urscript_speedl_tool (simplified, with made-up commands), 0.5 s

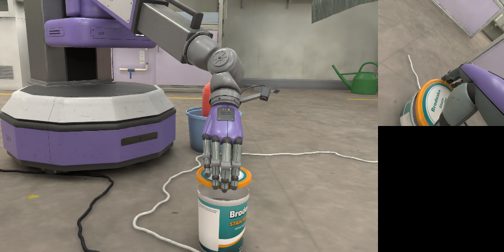R 86 242 608, 0 100 0, -10 0 -99, 93, tips 15 -15 119, 21 102 120, 4 106 122, -12 104 120, -28 97 101. Camera 402, 0 23 97, 100 -2 0

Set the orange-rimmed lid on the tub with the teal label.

speedl(in_tool([0.001, 0.001, 0.050, 0.00, 0.00, 0.00]), a=5)
rq_move(11)
set_thumb([-0.003, -0.002, 0.000])
set_index([0.001, 0.003, 0.000])
set_middle([-0.001, 0.003, 0.000])
set_ring([0.000, 0.000, 0.000])
set_little([0.000, 0.000, 0.000])
